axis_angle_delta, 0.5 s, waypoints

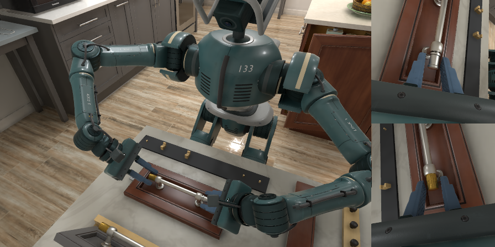R 450 -93 48, -23 70 -68, 95 2 -30, 26. L 447 91 48, -24 -71 -66, -93 -3 38, 26. Base. Camera 785 215 627, -67 -37 -65, -47 88 -2

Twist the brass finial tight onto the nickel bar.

right position: 0.0 0.1 0.1; rotation: 0.03 -1.00 0.00 29.2; gripper: 0.9
left position: 0.0 0.0 0.0; rotation: -0.03 1.00 -0.02 29.0; gripper: 0.9
base: 0.0 0.0 0.0
